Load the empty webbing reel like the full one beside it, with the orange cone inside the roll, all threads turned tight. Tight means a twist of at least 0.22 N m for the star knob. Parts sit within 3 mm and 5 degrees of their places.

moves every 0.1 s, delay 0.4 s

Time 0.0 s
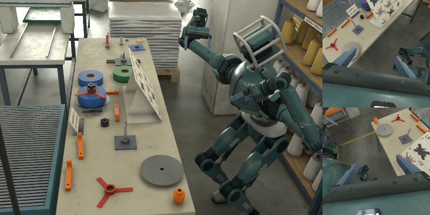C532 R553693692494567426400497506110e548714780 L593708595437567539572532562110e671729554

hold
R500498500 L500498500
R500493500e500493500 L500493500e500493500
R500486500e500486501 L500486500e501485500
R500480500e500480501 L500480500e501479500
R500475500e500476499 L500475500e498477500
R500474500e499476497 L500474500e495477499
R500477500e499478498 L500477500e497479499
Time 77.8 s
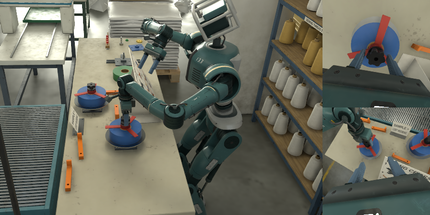C532 R485708656457579456429501571066e489684749 L466756612500600500472500596061e521710560

L500500500501449499500
L500500500500458499500
L500500500500469499500
L500500500500483500500
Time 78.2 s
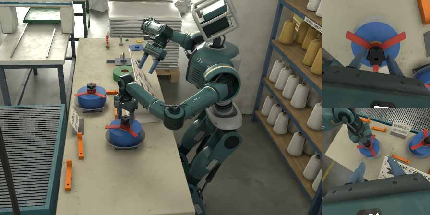C532 R485708656457579456429501571066e489684749 L467756612500600500413500549061e521711560

hold
hold
L500500500500500500475
hold
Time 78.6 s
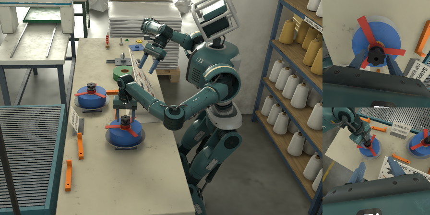C532 R485708656457579456429501571066e489684749 L466756612500600501400500495061e521712560

hold
hold
hold
hold
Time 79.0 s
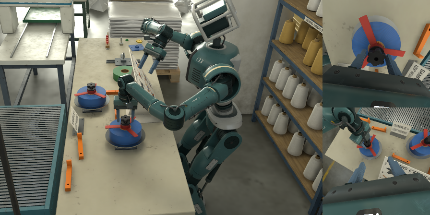C532 R485708656457579456429501571066e489684749 L466756612500600500400500493057e521712560

L500500500500504500500
L500500500500522500500
L500500500500542500500
L500500500500551501500
L500500500500553501500
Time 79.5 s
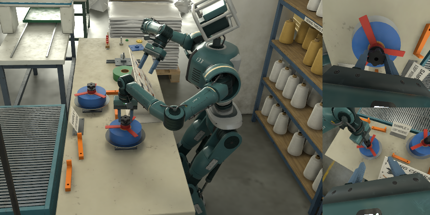C532 R485708656457579456429501571066e489684749 L466756612500600500400500493044e521712560

L500500500500554501500
L500500500500553502500
L500500501500553502500
L500500501500554502500
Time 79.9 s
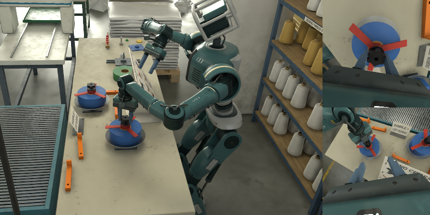C532 R485708656457579456429501571066e489684749 L467756612500600501410500543044e521712560

L500500501500554502500
L500500501500553502500
L500500501500553502500
L500500501500553502500
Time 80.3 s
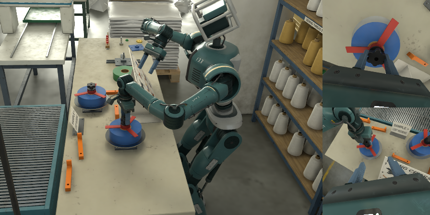C532 R485708656457579456429501571066e489684749 L467756612501600500466500594044e520711560

L500500501500554502500
L500500501500554502500e500495499
L500500501500553502500
L500500501500553502500
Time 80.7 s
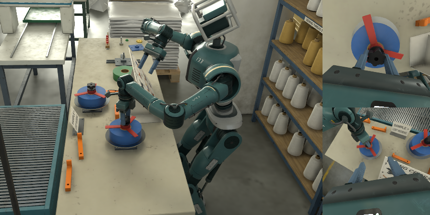C532 R485708655457579456429501571066e489684749 L467756612501600500543500590044e521710560

L500500501500554502500
L500500502501554503500
L500500502501554503500
L500500502501553502500
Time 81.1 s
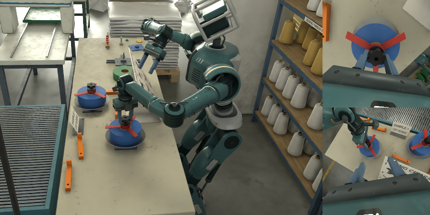C532 R485708656457579456429501571066e489684749 L467756612501600500594499533044e520708560

L500500502501554502500
L500500502501554502500
L500500502502554502500
L500500502502554502500
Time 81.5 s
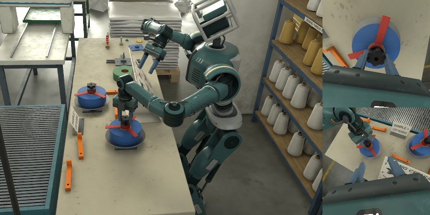C532 R485708655457579456429501571066e489684749 L466756612501600500590499457044e520708560

L500500501502553502500
L500500501502550501500
L500500501502538501500
L500500501502524501517
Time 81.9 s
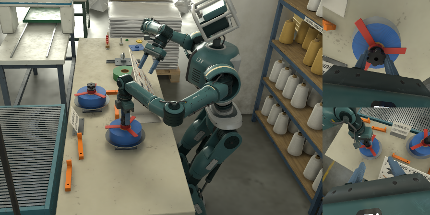C532 R485708655457579456429501571066e489684749 L466756612501600499533499406044e520707560

L500500501501511500500
hold
hold
L500500500501496500500
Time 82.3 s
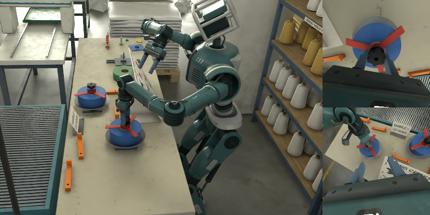C532 R485708656457579456429501571066e489684749 L466756612500600499465499406044e520707560

L500500500501479500500e501498499
L500500500500459500500
L500500500500449499500
L501500500500448499500
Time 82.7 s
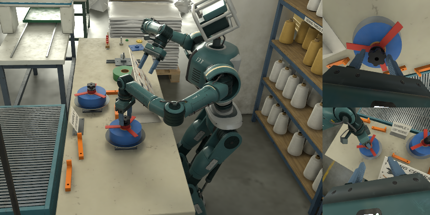C532 R485708656457579456429501571066e489684749 L466756612500600500456500410061e520707560

L500500500500448499500
L500500500500448499500
L500500500501447499500
L500500500501448500500
